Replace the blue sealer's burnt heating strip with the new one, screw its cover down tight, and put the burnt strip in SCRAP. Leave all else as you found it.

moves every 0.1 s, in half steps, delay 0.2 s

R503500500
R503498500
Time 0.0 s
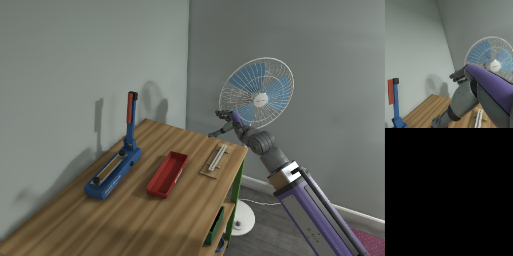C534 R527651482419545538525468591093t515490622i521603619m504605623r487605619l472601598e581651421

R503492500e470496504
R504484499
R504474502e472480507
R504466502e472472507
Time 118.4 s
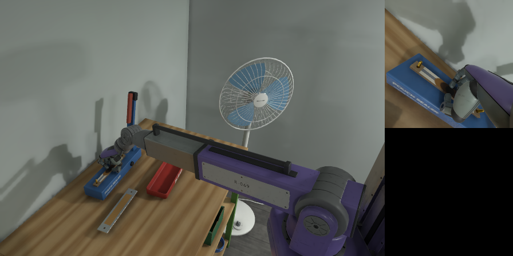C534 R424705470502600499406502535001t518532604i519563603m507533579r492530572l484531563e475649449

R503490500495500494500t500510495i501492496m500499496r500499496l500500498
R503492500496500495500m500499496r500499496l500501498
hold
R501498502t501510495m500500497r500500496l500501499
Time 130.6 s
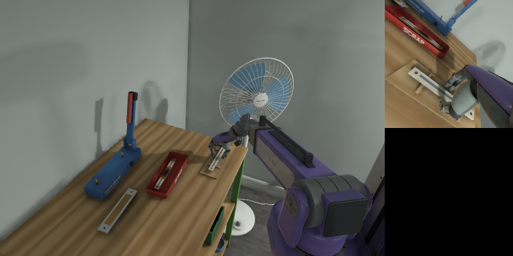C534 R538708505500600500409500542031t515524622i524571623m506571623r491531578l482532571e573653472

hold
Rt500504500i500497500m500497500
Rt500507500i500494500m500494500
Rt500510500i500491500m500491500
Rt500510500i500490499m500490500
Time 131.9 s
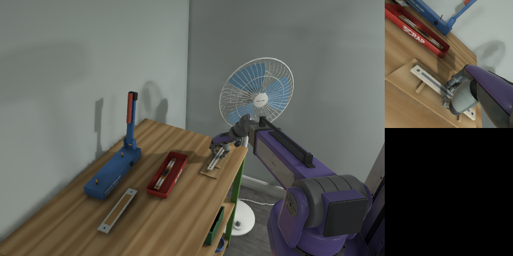C534 R538709505500600500409500542015t515534621i523564623m506564622r492530574l483531565e573653472

R503478500
R503470500r500499496l500500497
R504470499r500499496
R503474497
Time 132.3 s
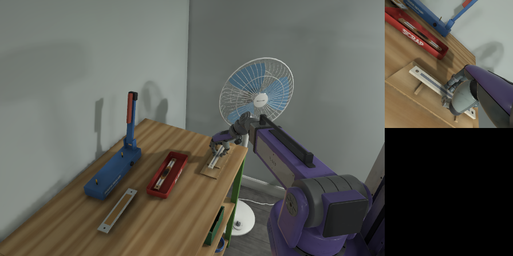C534 R538705505500600500409500542015t515534621i524563623m507564622r492529570l484530560e573651472

R502482499r500500496l500501499
hold
hold
hold
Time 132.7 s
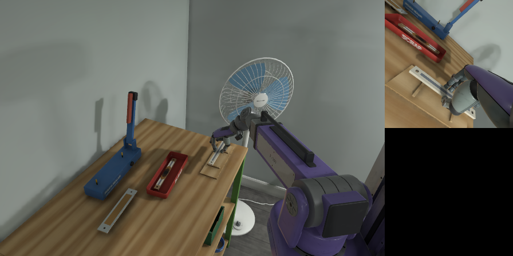C534 R538701505500600500409500542015t515534621i524563623m507564622r492528566l483530558e573646472

Rr500501498l501500500
R502498499
R491484492
R475470485
R446462469500498500500
R421466456
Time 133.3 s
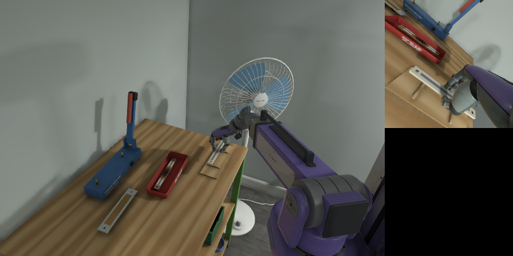C534 R536699504500600500409500542015t515534621i524563623m507564622r492529565l483531557e572645471

R407472449
R400478447500498500500
R399484448
R397488452500498503500
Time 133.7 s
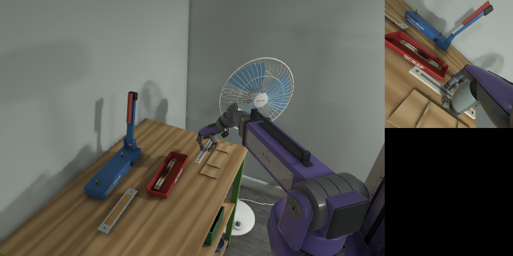C534 R520692495501600500409501541015t515534621i524563623m507563622r492529565l483531557e561639465

R395490453500498503500
R394492455500498503500
R392492456500498503500
R390494460500498503500
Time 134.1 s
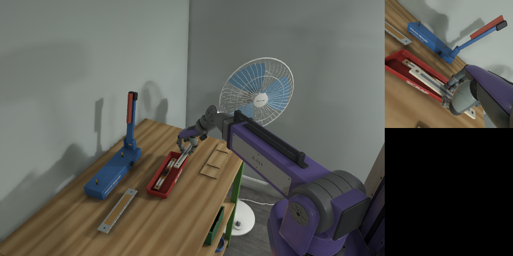C534 R498689485501600500408501540015t515534621i524563623m507563622r492529565l483531557e544636457

R391496464
R391496467498498501500
R390496468
R388498473500498503500
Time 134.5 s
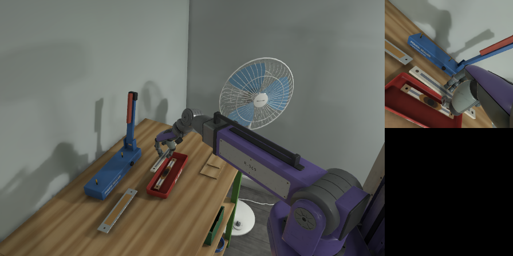C534 R476688477501600500408501539015t515533621i524563623m507563622r492529565l483531557e526635451

R389500477500498503500
R387500481
R388500485501498502500
R390502488501496502500
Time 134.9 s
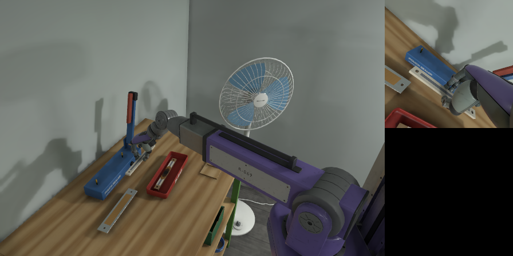C534 R453688472501600499407501537015t515533621i524563623m507563622r492529565l483531557e505635448

R401504492
R416506498
R442510501
R463516502
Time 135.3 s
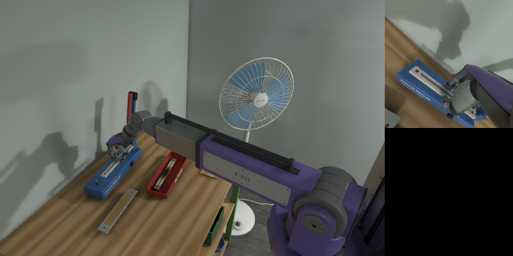C534 R431688469501600499407501536015t515534621i524563623m507563622r492529565l483531557e485635448

R483520501
R497520503
R504514502
hold
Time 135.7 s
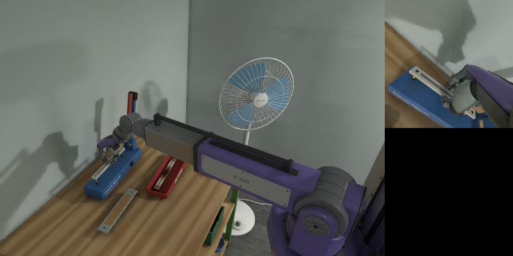C534 R424692469500600499407501536015t515533621i524563623m507563622r492529565l483531557e476637448

hold
hold
R501502502
R500504500500500503500
R502504499
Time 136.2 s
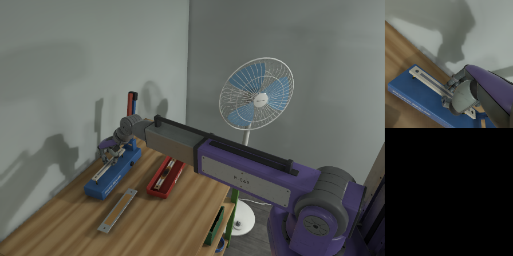C534 R424693469500600499407500536015t515533621i524563623m507563622r492529565l483531557e476639448

R503504500
R503504500
R503506500
R503506500
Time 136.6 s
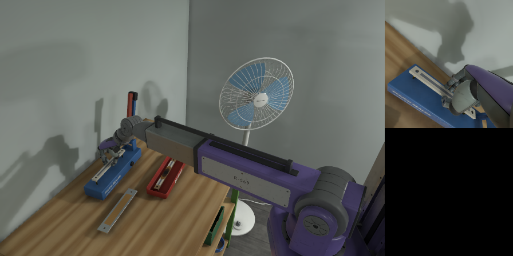C534 R424694469499600499407499536015t515533621i524563623m507563622r492529565l483531557e477640448

R501506502t503517494m499489496r499500498
hold
hold
hold
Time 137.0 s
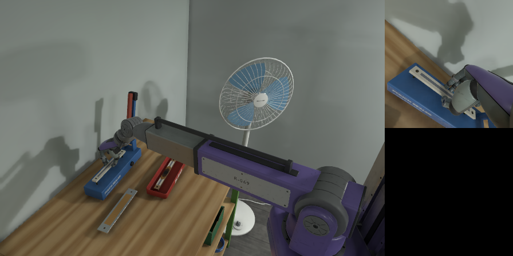C534 R424695469499600499407499536015t515533621i524563622m506563622r492529565l483531557e477641448

R502506499
R502512499
R503516500
R503516500
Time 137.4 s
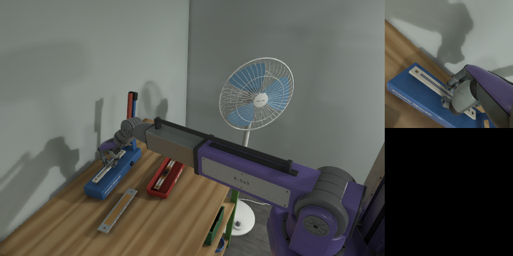C534 R423696469499600499407499536015t515533622i524563622m506563622r492529564l483531557e477641448

R503516500499498498500
R503514500
R503510500
hold
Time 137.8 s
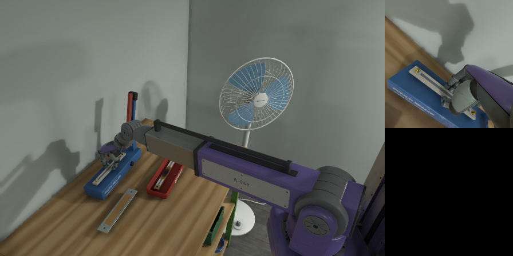C534 R423699469500600499406500535015t515533622i524563622m506563622r492529564l483531557e476644449

hold
hold
Rt501509497i499495499m500495498r500500499
Rt501500500i500501500m500499500r500501500l501500500
Rt500499500m500501500r499500500l499500500
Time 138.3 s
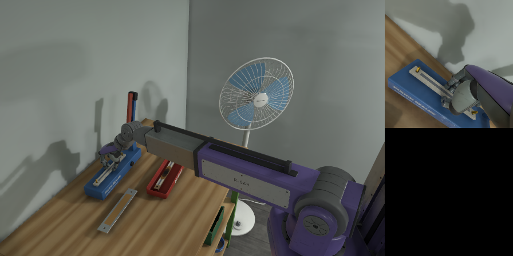C534 R424700469500600499406500535015t515533622i524563622m506563622r492529564l483531557e476645449

Ri500501500r499500500l499500500
Rt500500499i500501500m500501500r500500499l501500500
Rt500499500i500501500m500501500l501500500
Rt500495500i500505500m500505500r501500500l501500501
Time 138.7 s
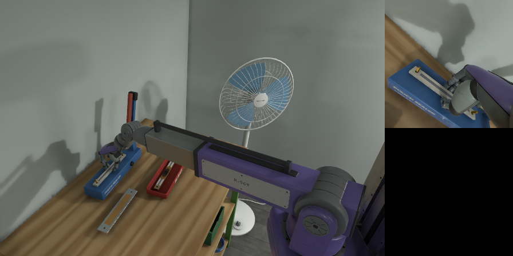C534 R424700469500600499406500535019t515531622i524564623m506564623r491529565l482531556e476645449

Rt500491500i500509500m500508500r500501506l500500506
Rt500489500i500512500m500511500l500499507
Rt500488500i500513500m500512500l500501507
Rt500490500i500510500m500510500r499501503
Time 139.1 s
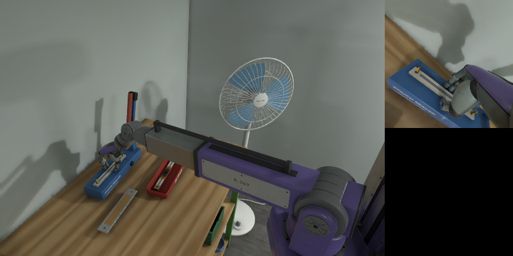C534 R424700469500600499406500535031t515525622i524571623m506571623r492529568l483530559e476645449

Rr499501503l500501503
Ri500501500r499501503
Rr500501503l500501502
Rr500501503l500501502
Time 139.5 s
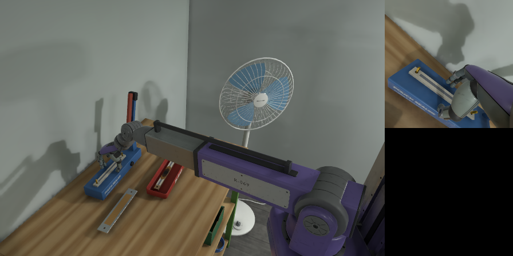C534 R424700469500600499406500535054t515513622i524583623m506582623r491531574l482531565e476645449

R503498500l500501502
Rr500500502l500501505
Rr500500502
R502488499l500500502
R502470496l500500501
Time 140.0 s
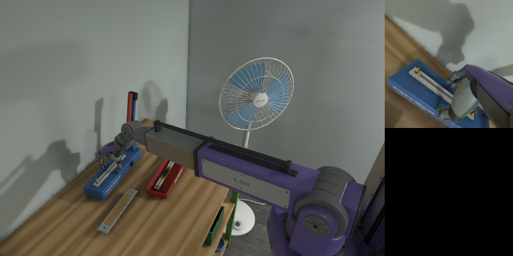C534 R424699469500600499406500535054t515513622i524582623m506582623r491532577l482532569e476644449

R510460477
R523462446
R534472415
R539488402
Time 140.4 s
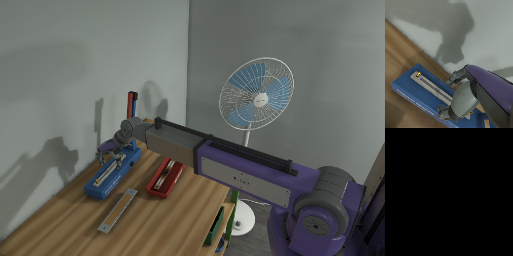C534 R425694466500600499406500535054t515513622i524582623m506582623r491532578l482532570e477640447

R542500399
R541506398502500499500
R540514400
R537524406
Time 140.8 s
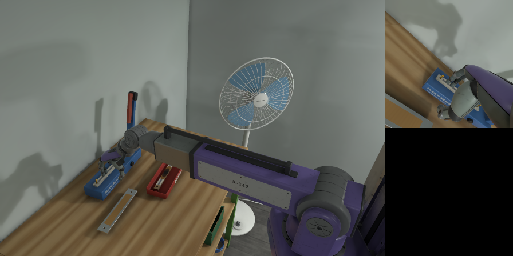C534 R432691447499600500406500535054t515513622i524582623m506582623r491532579l482532570e485637430

R531534421
R523540443
R515540465
R509534482
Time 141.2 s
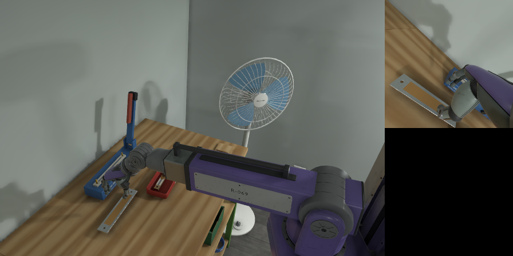C534 R439696429500600501406500535054t515513622i524582623m506582623r491532579l482532570e493641413

R505524493
hold
hold
hold
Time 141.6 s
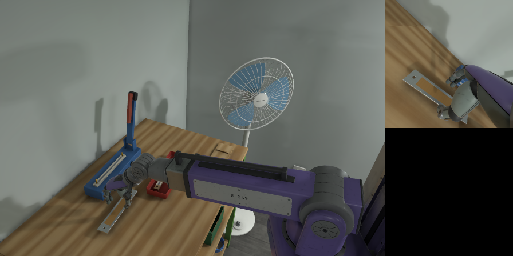C534 R440702425500600500406500535054t515513622i524582623m506582623r491532579l482532570e495646409

R500510503500498500500
R498522504
R500530503
R501532502
R500526500
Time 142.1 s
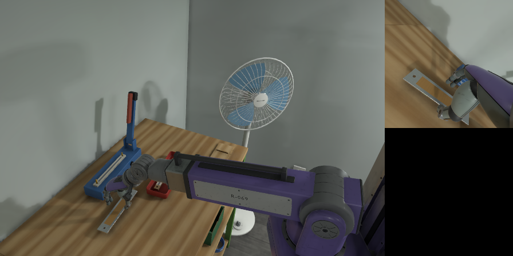C534 R440704425500600500406500534054t515513622i524582623m506582623r491532579l482532570e495648409

R502518499
R503508500
hold
hold
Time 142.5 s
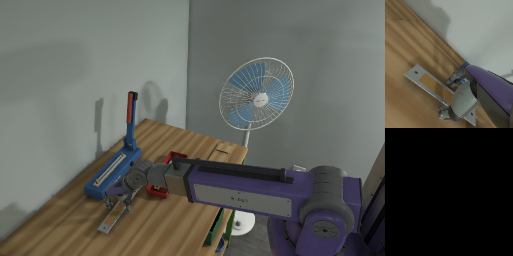C534 R440710425500600500406500534054t515513622i524582623m506582623r491532579l482532570e494652409

hold
Rt500502500i500495500m500496500
Rt500506500i500492500m500493500
Rt500509500i500489500m500490500
Rt500510500i500490500m500489500
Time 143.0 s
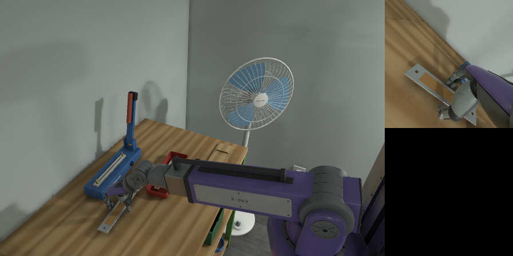C534 R440710425500600500406500534051t515514622i524579623m506580623r491532579l482532570e494652409

Ri500496500m500495500
Rt500495500i500501500m500499500
Rt501507498i499496499m500495498r500499497l501500499
Rt502518494i499489498m499489496r500499496l501499496
Rt502527491i498485497m499485494r500499496l502499496
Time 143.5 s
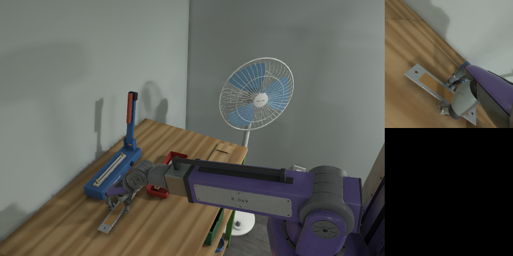C534 R440710425500600500406500534038t515519622i524572623m507572623r491532579l482532570e494652409

Rt502525492m499486495r500499496l502499496
Rt502527491i498483496m500483494r500499496l502500496
R501496502r500499496l501499496
R501492502m500484495r500499496l501499496
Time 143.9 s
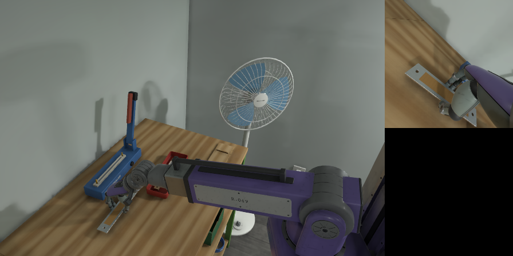C534 R440710425500600500406500534034t516521621i523570623m506570622r491531575l483531566e494652409

R503486500t502528491i499484497m499485495r500499496l500499496
R503478500
R503470500i499485497r500499496
R501468502t502529490r500499496l500501499
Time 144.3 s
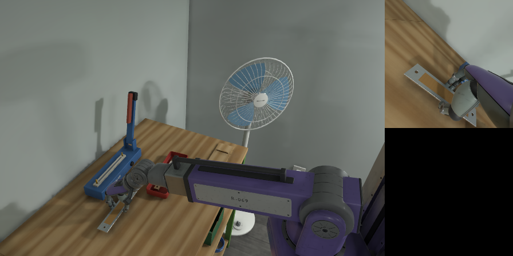C534 R440708426500600500406500534034t515520622i523569623m507569623r492529570l484530560e494651409

R501468502
R501476502r500500496l500501499
R503488500
hold
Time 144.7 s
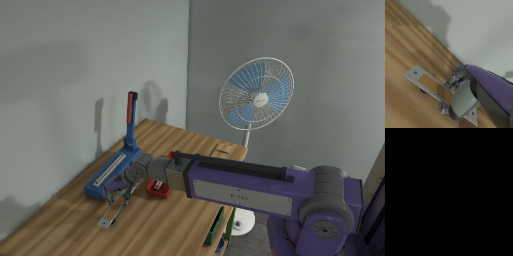C534 R440702426500600500406500534034t515520622i524569623m507569623r492528567l483530558e495646409

hold
hold
R498480510
R492460522
